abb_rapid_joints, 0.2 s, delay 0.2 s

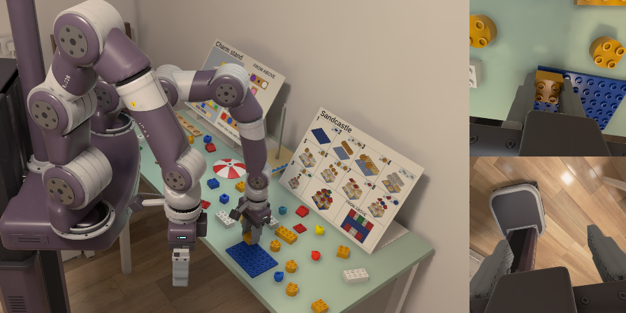R joints 24 -5 19 135 0 31 -24, 270 -283 319, -1 0 -100, 0 -100 0, 94. L joints -13 80 -13 99 0 14 47, 465 97 33, -1 0 -100, 56 -83 -1, 30. Torso joints 809. Base. Camera 286 -995 1057, 8 82 -56, 100 -5 7
T_ROB_R: MoveAbsJ [24.0,-4.8,18.7,134.8,-0.4,31.4,-23.8], vmax, fine, tool0;
T_ROB_R: g_MoveTo 94.0;
T_ROB_L: MoveAbsJ [-12.8,79.5,-12.6,99.0,-0.1,14.5,47.1], vmax, fine, tool0;
T_ROB_L: g_MoveTo 30.3;
Set_torso [808.8];
Set_base [0.0,0.0,0.0];

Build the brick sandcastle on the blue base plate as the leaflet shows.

T_ROB_L: MoveAbsJ [-12.8,80.3,-12.4,98.4,-0.2,14.0,47.1], vmax, fine, tool0;
T_ROB_L: g_MoveTo 0.2;
Set_base [-0.1,0.0,0.0];
